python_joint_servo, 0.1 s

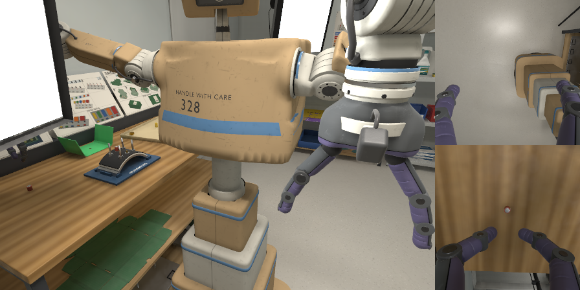R joints -28 114 -4 74 -61 29 -2, 278 -661 135, 0 0 -100, 0 100 0, 28, tips 0 -22 146, 0 22 146. L joints 144 35 -134 100 -75 39 -126, 388 331 286, 0 0 -100, 0 -100 0, 126, tips 0 75 146, 0 -74 147. Torso joints 499. Base. Camera 676 300 485, -83 -41 -38, -44 90 -2
right.servo_j([-0.481, 1.997, -0.069, 1.299, -1.071, 0.513, -0.043])
right.gripper.move(0.028)
right.move_thumb(0.000, -0.022, 0.146)
right.move_index(0.000, 0.022, 0.146)
left.servo_j([2.511, 0.608, -2.332, 1.747, -1.305, 0.677, -2.197])
left.gripper.move(0.126)
left.move_thumb(0.000, 0.075, 0.146)
left.move_index(0.000, -0.074, 0.147)
torso.move(0.499)
base.move(0.000, 0.000, 0.000)

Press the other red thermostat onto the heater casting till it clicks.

right.servo_j([-0.603, 1.954, -0.021, 1.296, -0.980, 0.468, -0.009])
